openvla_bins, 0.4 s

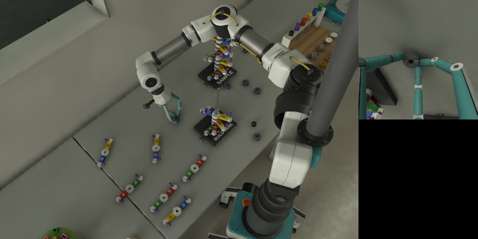R -15 -21 1401, 35 50 79, -7 -83 55, 21, tips 0 -36 199, 6 4 200, -6 4 199. Base. Camera 1936, -6 -54 -84

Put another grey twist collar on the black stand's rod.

128 117 112 128 126 125 9 128 128 128 128 128 128 128 128 128 128 128 128
